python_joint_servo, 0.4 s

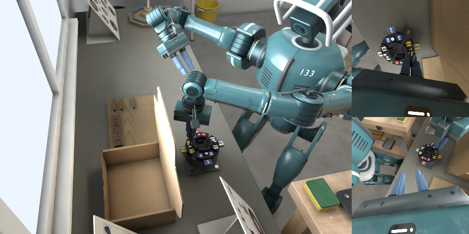R joints 121 85 -93 111 -38 89 -53, 337 -275 277, 0 71 -70, 100 0 0, 28. L joints 106 -14 -95 50 -73 94 -86, 483 -127 166, 0 1 -100, 51 -86 0, 5. Torso joints 317. Base. Camera 985 250 878, -52 -47 -71, -68 74 2
right.servo_j([2.109, 1.484, -1.628, 1.937, -0.667, 1.553, -0.925])
right.gripper.move(0.028)
left.servo_j([1.846, -0.250, -1.652, 0.871, -1.275, 1.634, -1.493])
left.gripper.move(0.005)
torso.move(0.317)
base.move(0.000, 0.000, 0.000)

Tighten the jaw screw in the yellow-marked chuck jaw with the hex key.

left.servo_j([1.826, -0.244, -1.645, 0.886, -1.299, 1.626, -1.712])
left.gripper.move(0.000)
